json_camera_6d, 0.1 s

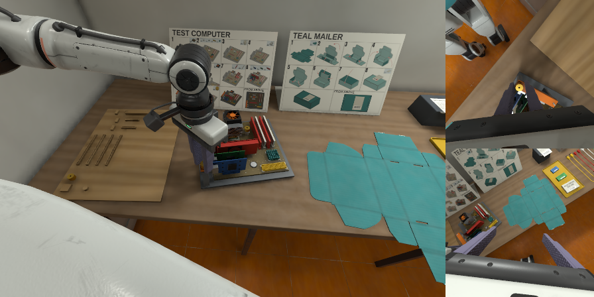R 320 7 179, 14 28 95, 71 64 -29, 128. L -51 40 502, 0 64 77, -72 -53 45, 28. Base. Camera 531, 0 -64 -77
{"right": {"position": [0.320, 0.007, 0.179], "rotation": [0.690, -0.716, 0.102, 0.709, 0.641, -0.294], "gripper": 0.128}, "left": {"position": [-0.051, 0.040, 0.502], "rotation": [-0.694, 0.551, -0.463, -0.720, -0.532, 0.446], "gripper": 0.028}, "base": [0.000, 0.000, 0.000]}

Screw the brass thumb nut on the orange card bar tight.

{"right": {"position": [0.320, 0.007, 0.179], "rotation": [0.690, -0.716, 0.103, 0.709, 0.641, -0.294], "gripper": 0.128}, "left": {"position": [-0.051, 0.040, 0.503], "rotation": [-0.283, 0.735, -0.616, -0.959, -0.217, 0.183], "gripper": 0.028}, "base": [0.000, 0.000, 0.000]}
